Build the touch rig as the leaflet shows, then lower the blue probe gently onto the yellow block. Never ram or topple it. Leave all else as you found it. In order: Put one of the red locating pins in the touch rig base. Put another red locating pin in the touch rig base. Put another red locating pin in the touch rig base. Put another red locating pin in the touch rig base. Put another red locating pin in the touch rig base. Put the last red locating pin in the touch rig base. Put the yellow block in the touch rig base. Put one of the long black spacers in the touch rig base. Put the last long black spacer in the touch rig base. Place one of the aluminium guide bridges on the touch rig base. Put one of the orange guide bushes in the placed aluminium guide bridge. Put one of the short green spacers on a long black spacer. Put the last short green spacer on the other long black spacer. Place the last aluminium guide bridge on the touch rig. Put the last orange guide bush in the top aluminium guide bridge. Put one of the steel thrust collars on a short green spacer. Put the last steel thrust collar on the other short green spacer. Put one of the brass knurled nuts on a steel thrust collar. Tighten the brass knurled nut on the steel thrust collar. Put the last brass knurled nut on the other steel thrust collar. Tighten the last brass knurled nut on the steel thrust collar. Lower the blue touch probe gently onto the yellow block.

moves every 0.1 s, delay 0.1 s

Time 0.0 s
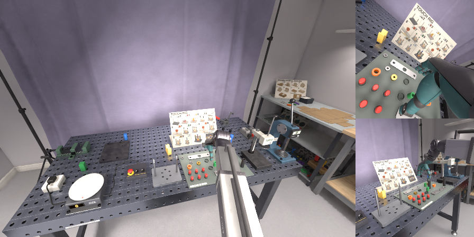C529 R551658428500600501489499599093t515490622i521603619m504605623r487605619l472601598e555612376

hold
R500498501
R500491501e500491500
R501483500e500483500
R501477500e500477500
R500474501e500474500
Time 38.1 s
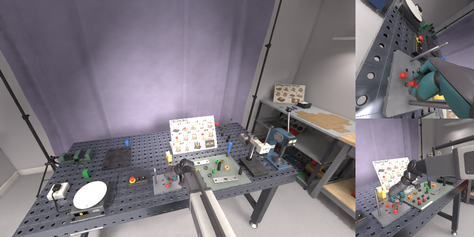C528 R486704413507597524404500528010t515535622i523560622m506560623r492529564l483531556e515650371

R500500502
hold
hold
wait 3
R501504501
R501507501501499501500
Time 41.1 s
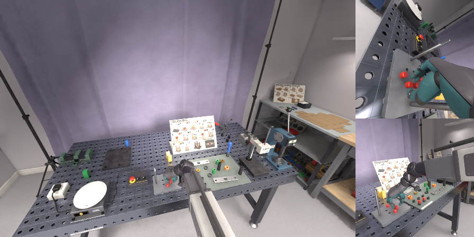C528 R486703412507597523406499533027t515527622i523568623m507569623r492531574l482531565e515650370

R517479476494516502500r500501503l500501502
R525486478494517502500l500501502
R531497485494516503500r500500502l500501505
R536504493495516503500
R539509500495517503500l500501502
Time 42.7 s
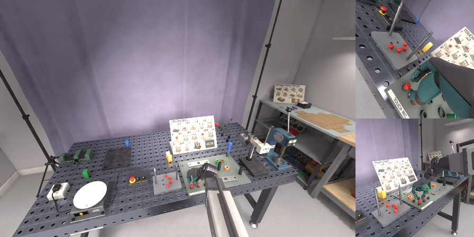C528 R521703406500600500444500583027t515527622i523568623m506568623r492531578l482532570e540649361

R500514500t500504500i500497500m500495500
R500515500
R501512501t500504500i500496500m500495500
R501507501t500503500i500496500m500495500
Rt500503500i500496500m500495500
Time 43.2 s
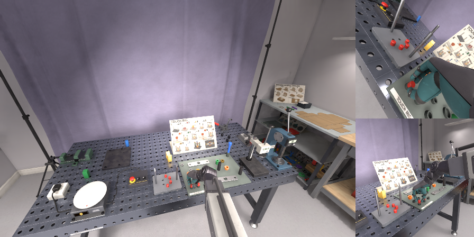C528 R521709406500600500444500583018t515531622i523565623m506563623r492531578l482532570e540654361

Rt500503501i500496500m500495500
Rt500504500i500496499m501500500
Rt500499500i500496499
Rt500502499i500501500m500498499
Rt501508498i500498500m499493498r500500499l501500499
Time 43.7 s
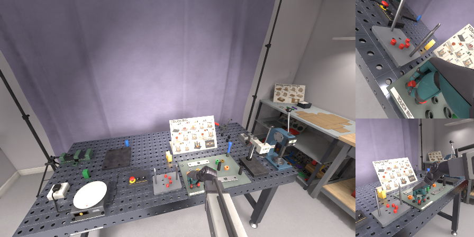C528 R521709406500600500444500583013t515533622i523561622m507561623r492531578l482532570e540654361

Rt502514495i499496499m499491497r500499496l501499496
Rt501510497m500494498l502499496
Rt500511496i499495499m500494497r500499496l502499496
Ri499494499m500493497r500499496l502500496
R500496501r500499496l501499496
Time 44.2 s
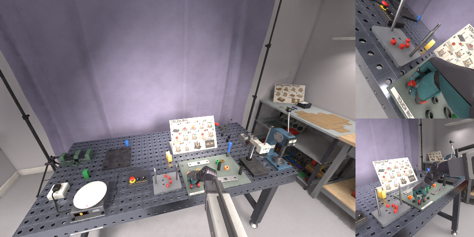C528 R521709406500600500444500583011t516534622i523561622m506559623r492530575l483531566e539654361

R500492500r500499496l501499496
R500488500r500499496l500499496
R498486499500501500500t500512496r500499496
R489485497500504500500r500499496
R478486494500507500500r500499496l500501498
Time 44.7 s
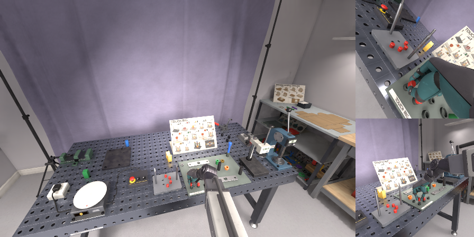C528 R521704406500600500444500583010t515534622i523560622m507559623r492529569l484530560e539650360

R466488493500511500500t501513495r500500496
R457490494500515500500t501515495i499494499m499492497
R450492496500517500500t501516494i499493498m499491496r500500497
R448494497500518500500r500500497
R447497501500519500500
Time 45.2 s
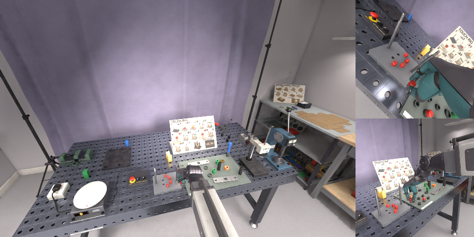C528 R501698403500600500465500594010t515534622i523560622m506558623r492528565l483531557e519644354

R448501505501518500500
R456509513501516501500
R466515519500514501500
R482516520500508501500
R497513516
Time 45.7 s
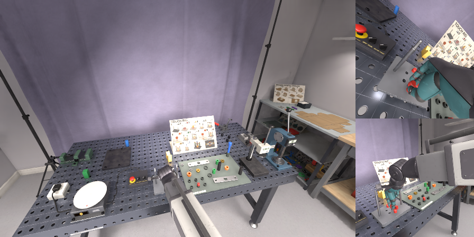C528 R474701408500600500497500600010t515534622i523560622m506558623r492528564l483531557e489648359

R502507510500500500500
hold
hold
hold
hold
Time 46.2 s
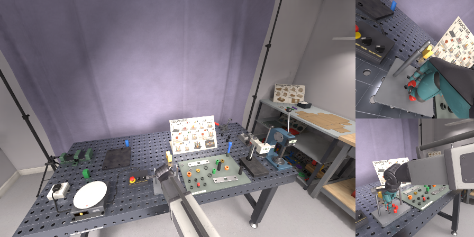C528 R474704411500600500498500600010t515534622i523560622m506558623r492528564l483531557e489650361

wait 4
R502499500
hold
hold
hold
R500504501
R500507501
